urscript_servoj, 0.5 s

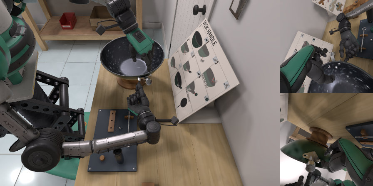R joints 19 29 -7 73 108 -93 97, 463 -164 117, 8 90 43, -16 44 -89, 8, tips 15 30 124, 16 63 125, 6 44 75, -10 40 66, -21 39 59. L joints 80 14 -77 89 64 -65 10, 491 -124 202, 9 7 -99, -47 88 2, 45, tips 15 -6 124, 15 -88 125, 6 -44 74, -10 -40 66, -22 -39 59. Torso joints 304. Base. Camera 341 -603 646, 17 60 -78, 96 -29 -1
servoj([0.3239, 0.4995, -0.1198, 1.2775, 1.8880, -1.6270, 1.6868]) # right
rq_move(234) # right
set_thumb([0.015, 0.030, 0.124]) # right
set_index([0.016, 0.063, 0.125]) # right
set_middle([0.006, 0.044, 0.075]) # right
set_ring([-0.010, 0.040, 0.066]) # right
set_little([-0.021, 0.039, 0.059]) # right
servoj([1.4039, 0.2452, -1.3490, 1.5570, 1.1213, -1.1292, 0.1820]) # left
rq_move(136) # left
set_thumb([0.015, -0.006, 0.124]) # left
set_index([0.015, -0.088, 0.125]) # left
set_middle([0.006, -0.044, 0.074]) # left
set_ring([-0.010, -0.040, 0.066]) # left
set_little([-0.022, -0.039, 0.059]) # left
set_torso([0.304])
set_base([0.000, 0.000, 0.0000])

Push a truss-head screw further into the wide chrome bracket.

servoj([0.3237, 0.4997, -0.1199, 1.2785, 1.8877, -1.6266, 1.6875]) # right
set_thumb([0.015, 0.031, 0.124]) # right
set_index([0.015, 0.063, 0.125]) # right
servoj([1.4784, 0.1786, -1.3754, 1.4592, 1.1651, -1.2771, 0.1221]) # left
rq_move(137) # left
set_thumb([0.014, -0.006, 0.124]) # left
set_middle([0.006, -0.043, 0.074]) # left
set_little([-0.021, -0.039, 0.059]) # left
